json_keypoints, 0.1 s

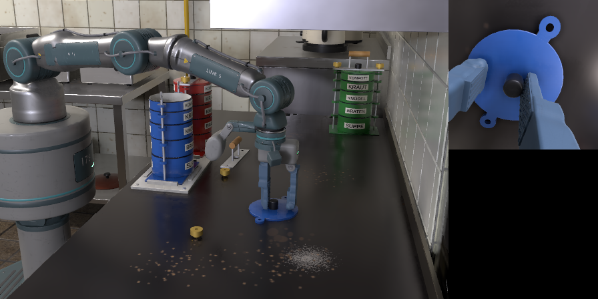R 731 -338 19, 0 0 -100, -99 14 0, 40. Base. Camera 770 -1426 505, -12 94 -32, 99 13 0
{"arm": {"points": [731.6, -338.5, 138.5, 760.9, -342.7, 18.4, 701.6, -334.1, 18.6]}, "base": [0.0, 0.0, 0.000]}

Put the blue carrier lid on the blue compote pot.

{"arm": {"points": [731.6, -338.2, 138.8, 740.9, -339.3, 18.7, 721.1, -336.5, 18.9]}, "base": [0.0, 0.2, 0.000]}
